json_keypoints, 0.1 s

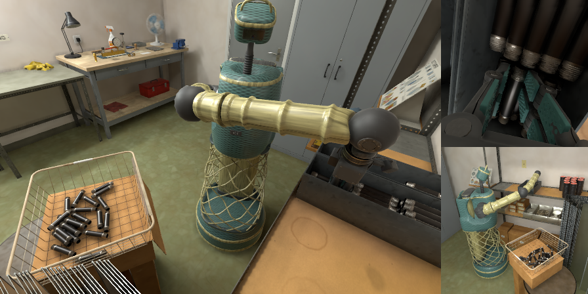R 642 370 1168, -33 11 -94, 88 -33 -35, 26. Base. Camera 1150 143 1587, -79 -18 -58, -26 96 6
{"arm": {"points": [681.2, 356.0, 1280.9, 621.8, 377.2, 1176.3, 662.1, 362.3, 1160.4]}, "base": [0.0, 0.0, 0.000]}

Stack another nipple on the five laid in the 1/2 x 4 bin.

{"arm": {"points": [682.9, 355.4, 1293.2, 623.5, 376.7, 1188.5, 663.7, 361.7, 1172.7]}, "base": [-0.1, 0.0, 0.000]}
